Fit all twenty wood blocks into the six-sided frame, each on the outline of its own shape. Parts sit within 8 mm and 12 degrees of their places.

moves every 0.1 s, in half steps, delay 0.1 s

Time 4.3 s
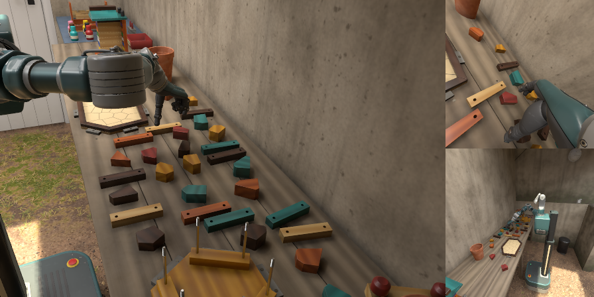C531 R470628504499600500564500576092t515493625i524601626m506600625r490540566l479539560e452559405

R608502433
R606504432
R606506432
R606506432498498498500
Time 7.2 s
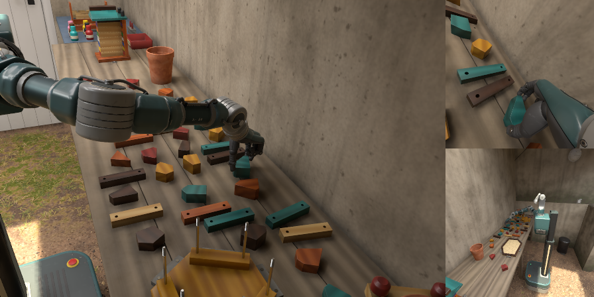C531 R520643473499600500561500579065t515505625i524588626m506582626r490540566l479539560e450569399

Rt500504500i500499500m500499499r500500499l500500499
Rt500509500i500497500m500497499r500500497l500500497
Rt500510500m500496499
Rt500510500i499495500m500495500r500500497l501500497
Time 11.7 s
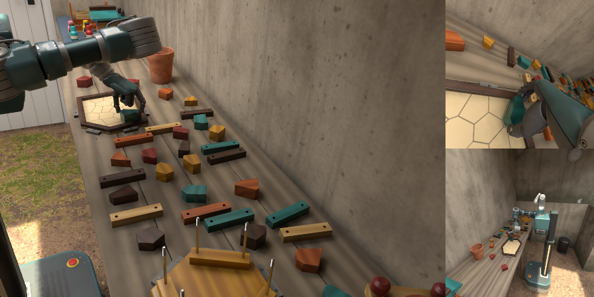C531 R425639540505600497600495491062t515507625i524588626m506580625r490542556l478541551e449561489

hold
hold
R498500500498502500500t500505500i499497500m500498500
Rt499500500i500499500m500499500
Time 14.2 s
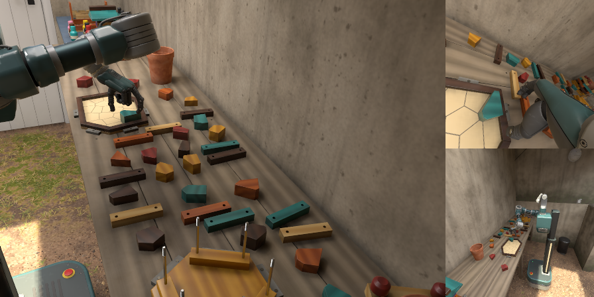C531 R426631521504600497600495491074t515502625i523592625m507591626r490541565l479539560e450556468

B489479500
hold
hold
hold
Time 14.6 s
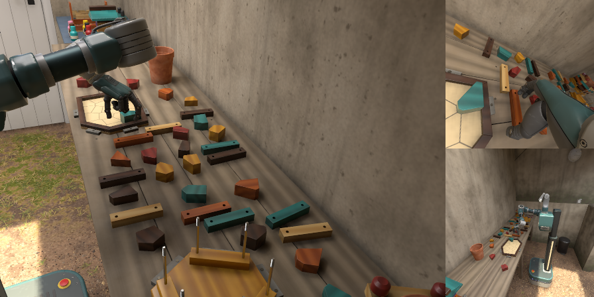C531 R426631516504600497600495491074t515502625i523592625m507591626r490541565l479539560e450556463

hold
hold
hold
hold
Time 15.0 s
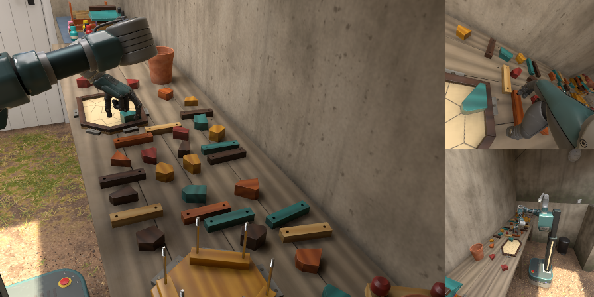C531 R426631516504600497600495491074t515502625i523592625m507591626r490541565l479539560e450556463

hold
hold
R501500496500496500500t500503500i500496500m500496500
R508500487500490500500t500504500m500495500
R524500468500476500500i500496500m500495500
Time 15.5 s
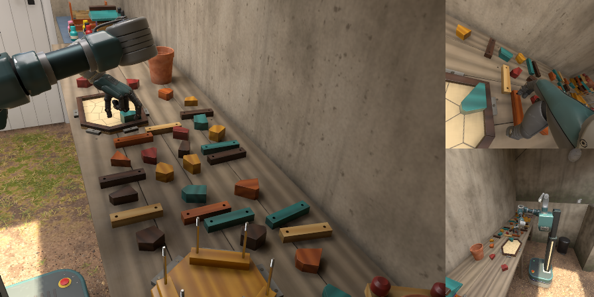C531 R426631515504600497600495493070t515504625i523589625m507589626r490541565l479539560e451555461

R543498447498460502500t500504500i500497500
R564494420497446504500m500498499e548470354
R579490403499438504500t500501500m500500499e542472307
R585490396500438502500t500501500i500499500m500499500e525482279
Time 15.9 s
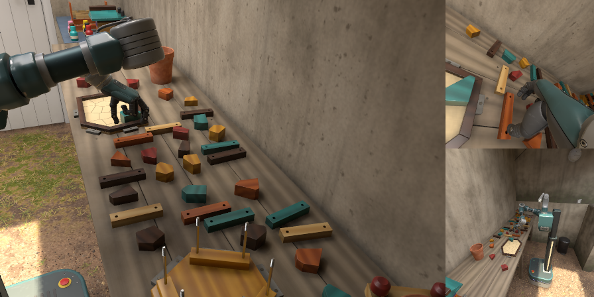C531 R437631502503600497597498525062t515508625i523586625m506585625r490541565l479539560e460550432

R583492395500438502500m500501501e494498271
R580496399498438502500e468512272
R580498401498440502500e443524294
R572498410500446502500e431520334
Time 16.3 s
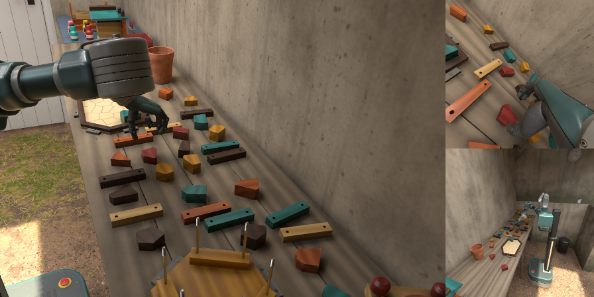C531 R452630483502600498580500560062t515508625i523585625m507586626r490541565l479539560e457550396

R563500422500452502500e434516374
R556500431500456500500e442518408
R555502435500460500500e451530426
R553502437500460500500e460544442
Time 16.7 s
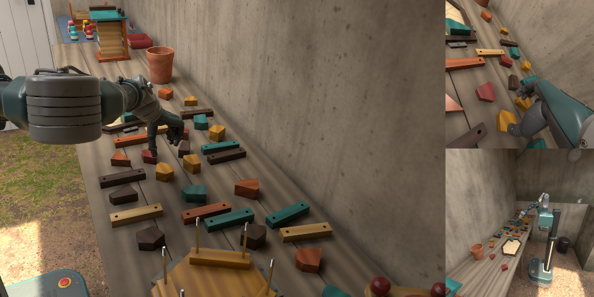C531 R468630464501600498550501587062t515508625i523585625m507586626r490541565l479539560e442556365

R550504438500460500500e468552453
R550504438500458500500e476550465
R551506434500454502500e486540479
R551508432500452502500e497530493
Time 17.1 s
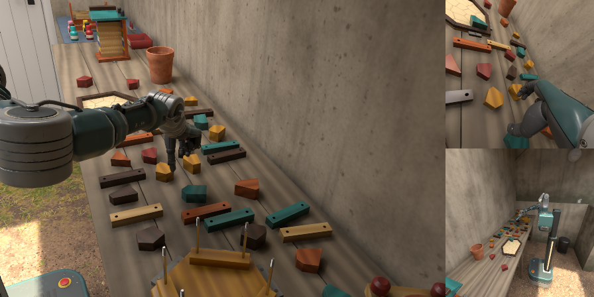C531 R478631452500600499527501596062t515508625i523585625m507586626r490541565l479539560e437564358

R541514447500458500500
R527520466500468498500
R511520484500482498500
R503516496
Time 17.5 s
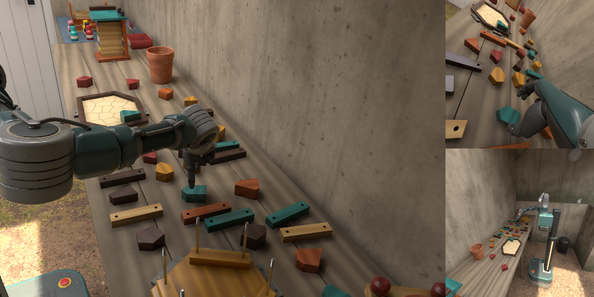C531 R487635440499600500496500600062t515508625i523585625m507586626r490541565l479539560e438568358

R498508500
hold
hold
hold
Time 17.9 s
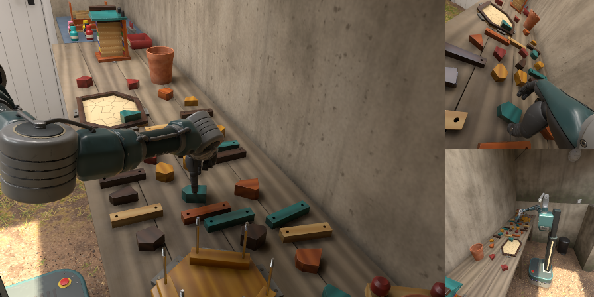C531 R488637440499600500495500600062t515508625i523585625m507586626r490541565l479539560e438568359

R498506502t500504500i500495500m500495500
R498514500
R498524500498502500500t500504500i500495500m500494500
R498528500t500504500i500495500m500494500
R498526500500502500500t500504500i500495500m500494500
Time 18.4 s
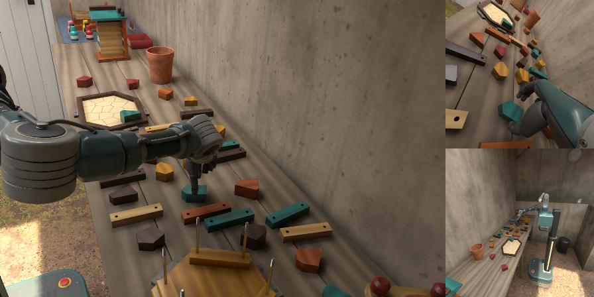C531 R488641439499600499496501600052t515512625i523580626m506580626r490541565l479539560e439569359

R496518499t500504500i500495500m500494500
R496510501t500504500i500495500m500494500
Rt500504500i500495500m500494500
Rt500505500i500495500m500494500
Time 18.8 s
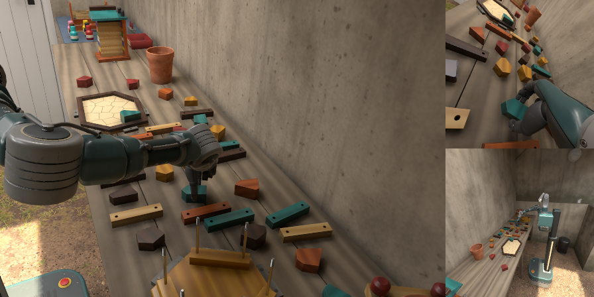C531 R488644439499600499497501600040t515517625i523573626m506572626r490541565l479539560e439570360

Rt500505500i500495500m500494500
Rt500500499i500495500m500499499
Rt500504499i500499499m500497498
Rt500509498i500498499m500496498r500500499l500500499
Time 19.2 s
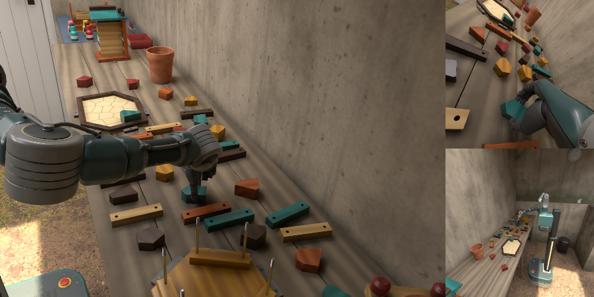C531 R488644439499600499497501600036t515517625i523568626m506569626r490541565l479539560e439570360

Rt501514498i500497499m500494498r500500497l501500497
Ri500496499
Rt501511498r500500497l501501497
Ri499495499r500500497l501500498
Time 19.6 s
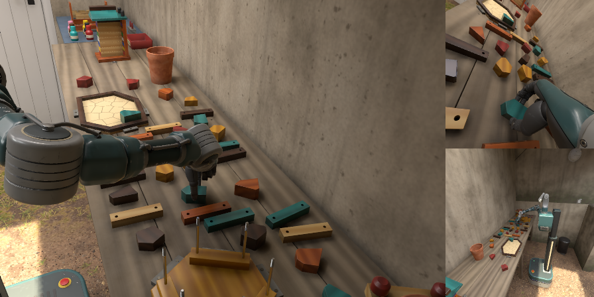C531 R488644439499600499497501600034t515520624i524569625m507569625r490540563l479539557e439570360

Rl500500498
Rr500500497l500500498
R498496500
R498484502r500501497l500501498
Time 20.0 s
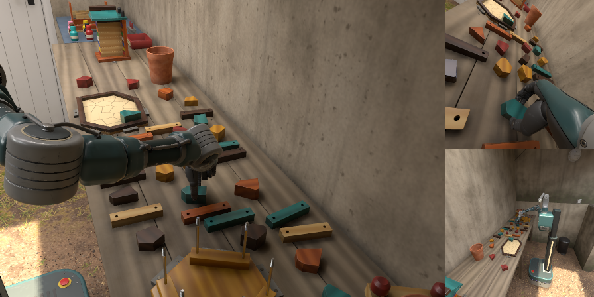C531 R488644439499600499497501600034t516520624i523569625m507568625r490540559l479540554e439570359

R495470503
R490452508500498500500
R483440517500496500500r499501499l500501498
R464438538500490500500
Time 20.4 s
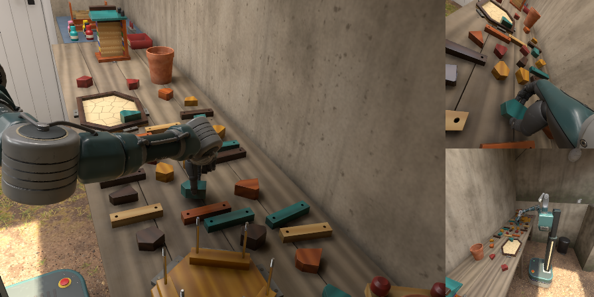C531 R487639440499600499496501600034t516520624i523569625m507568625r490541557l479541553e438569359

R448444561500486500500e512478514
R432462581500484500500r500501499
R421478593500484500500
R417488596500482500500
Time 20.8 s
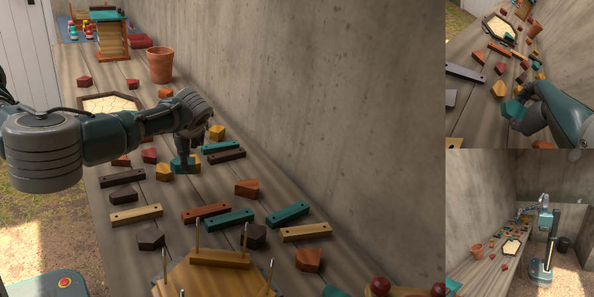C531 R478628452500600500487500599034t516520624i523569625m507568625r490542556l478541551e441565361

R416490598500482500500e542476559
R416494598500484500500e543474565
R416496598500484500500e543474575
R416498598502482500500e541474585
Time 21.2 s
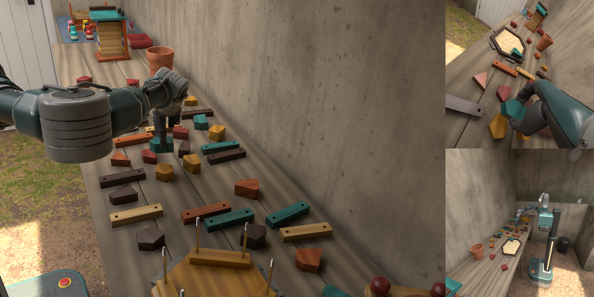C531 R459626475500600499474501596034t516520624i523569625m507568625r490543556l478541551e452559378

R416498598502482500500
R417500596502482500500
R415502596502484500500e528484609
R417504596500484500500e521480616
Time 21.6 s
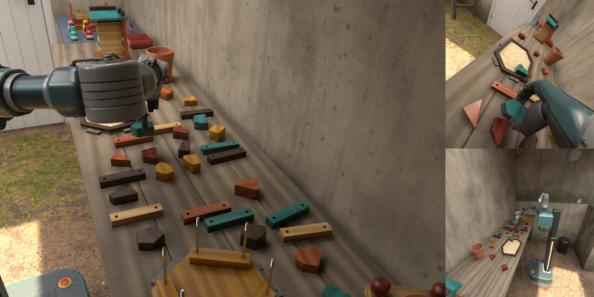C531 R442626495500600499461501592034t516520624i523569625m507568625r490543556l478541551e459554400

R416504598500482500500e514486621
R416506598502482500500e506496621
R417508596502484500500e498500620
R425510586502484500500e491506610
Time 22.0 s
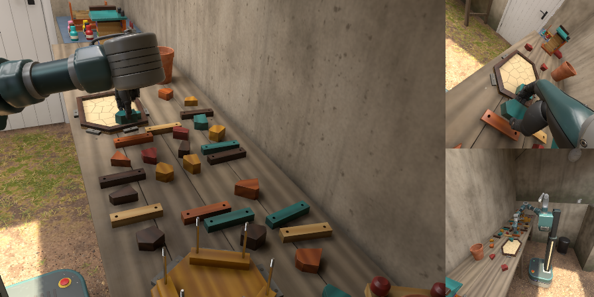C531 R425627516500600499450500586034t516520624i523569625m507568625r490543556l478541551e461551426

R435508575502484500500
R453510554502488500500
R469514533500492498500
R485512514
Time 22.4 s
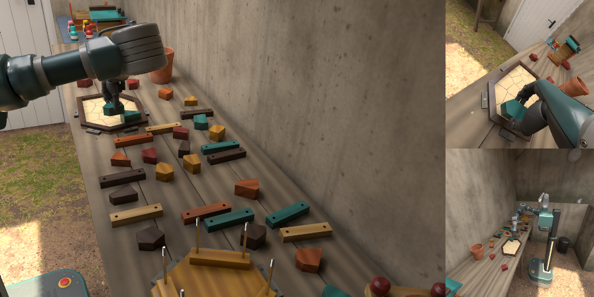C531 R413629530499600499441500581034t516520624i523569625m507568625r490543556l478541551e458554442

R493512503
R498506500502500500500
hold
hold
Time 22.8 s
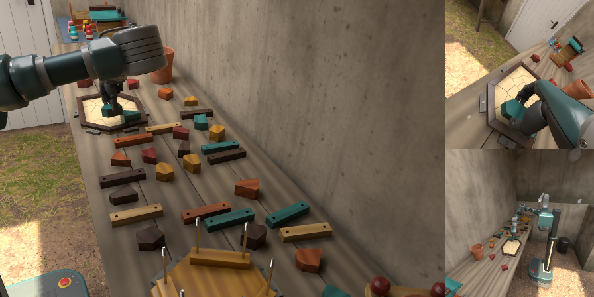C531 R412631531500600500440500580034t516520624i523569625m507568625r490543556l478541551e458555443

hold
R498502500
R496504499t499511499i500495499m499494499
R496506497
R496508499500498500500
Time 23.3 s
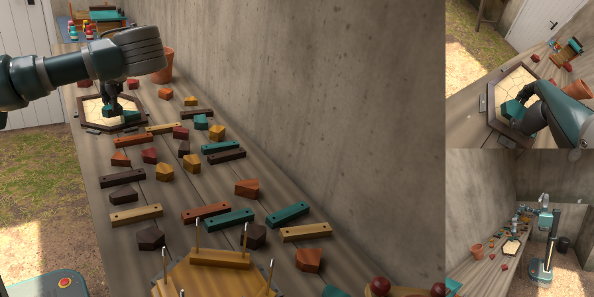C531 R412632531500600500440500580034t515520624i524569625m506569626r490543556l478541551e459555443

R498508500
R498508502
R498508502
R498508502t501511498
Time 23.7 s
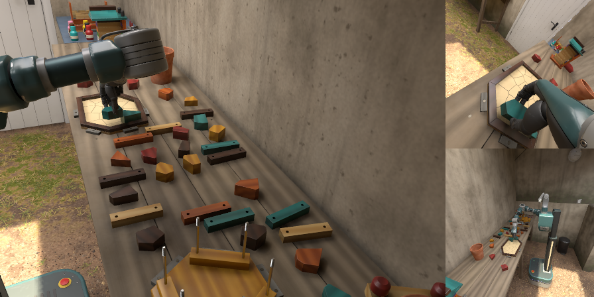C531 R412634531500600500440500580034t514520625i524569625m506569626r490543556l478541551e459557443

R498508500
R498510500
R498510502
R498510502
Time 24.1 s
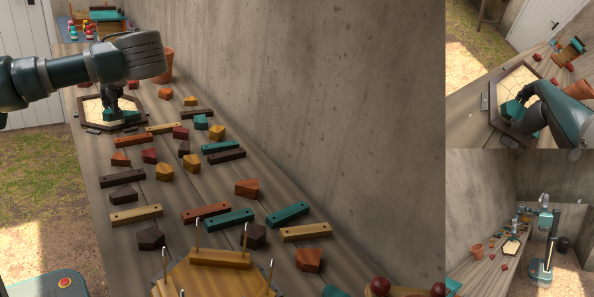C531 R412635531500600500440500580034t515520625i524569625m506569626r490543556l478541551e459557443

R498510502
R498510502
R498508502
R498508502e500502502
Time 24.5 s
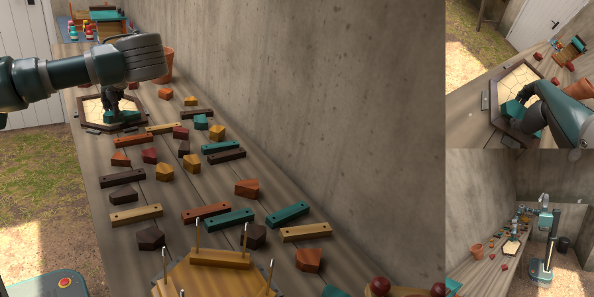C531 R413638531500600500440500580034t515520625i524569625m506569626r490543556l478541551e459559444

R498508500e500502502
R498508500e500504502
R498510500
R498510502
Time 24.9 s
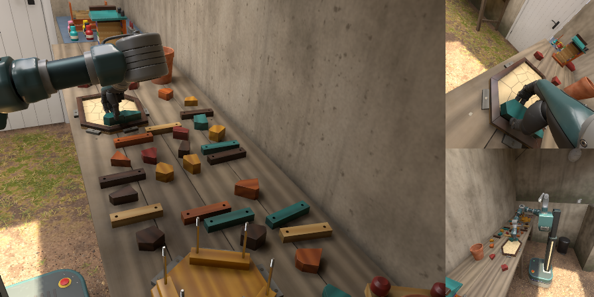C531 R413640531500600500440500580034t515520625i524569625m506569626r490543556l478541551e459559444

R496508501
R496508499
R496506499
R498504500t502511498
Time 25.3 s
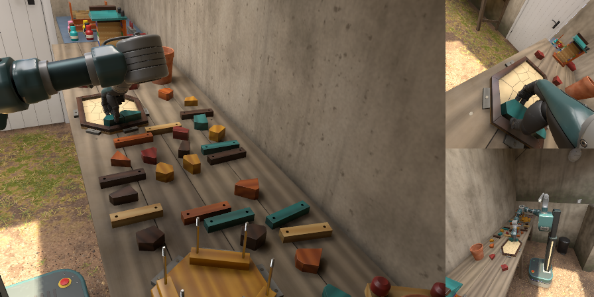C531 R413642531500600500440500580034t515520625i524569625m506569626r490543556l478541551e459560444

hold
hold
hold
R498500502500502500500t500506499i500497499m500497499
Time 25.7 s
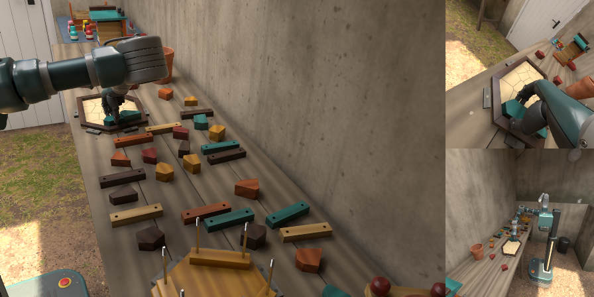C531 R413642531500600500440500580034t516520625i524569625m506568626r490543556l478541551e459560444

Rt499500500i500499500m500500501
R496498499500502500500t500499500i500501500m500501500
Rt500499500i500502500m500502500
Rt500498500i500503500m500502499
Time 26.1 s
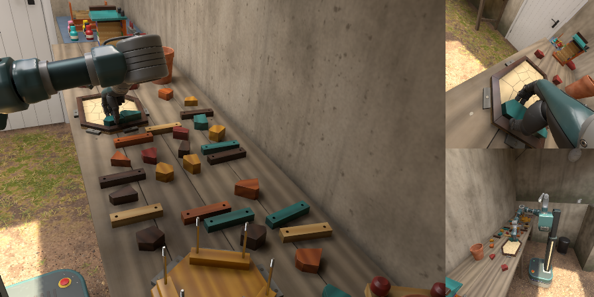C531 R413642531499600500441500581037t515518625i524570625m506570626r490543556l478541551e459560445

R498496502t500497500i500503500m500503500
R498486502t500493500i500509500m500511500r500500503l500500502
R498474500500498500500t500492500i500511500m500513500r500499504l500499503
R503462493500502500500t500495500m500509499r500498507l501498506
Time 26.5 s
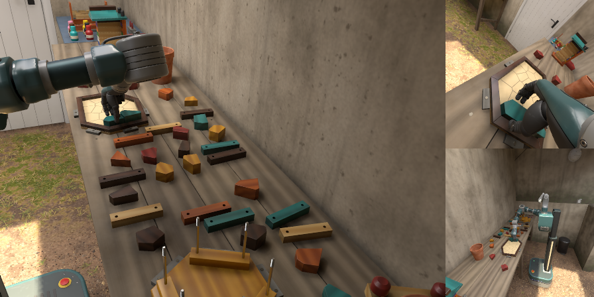C531 R413639531499600500440499580053t515512625i524579625m506580626r490542558l478541553e459559444

R514456482498508500500l500499503e501466474
R534462462496516499500r500500503
R552476441494524499500r500500502l500500502
R570486420490532498500r500500502e504464411
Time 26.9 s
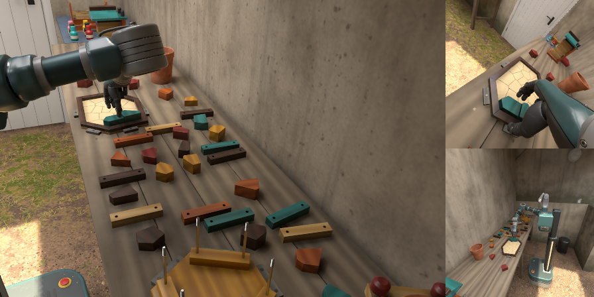C531 R420632523500600498450502586059t515509625i524583625m506583625r490541564l478540556e460551433

R581490407490534498500e501468398
R586492402489534496500r500500502l500500502e496474393
R588492402489534496500e491484395
R587492404489534494500l501500501e485488395
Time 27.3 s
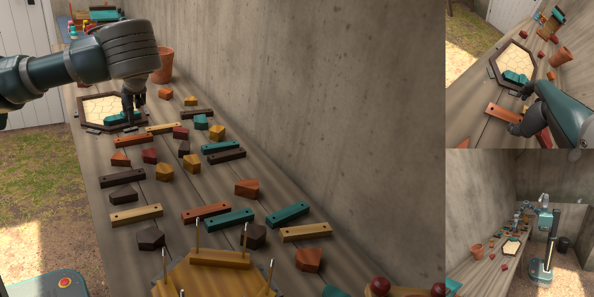C531 R438630502500600491473509596059t515509625i524583625m506583625r490541566l478540559e459545411

R586494402489534494500l501499501e483512393
R586494402489532494500e481524395
R588494402489532492500e478536400
R588494402489534492500e472532409
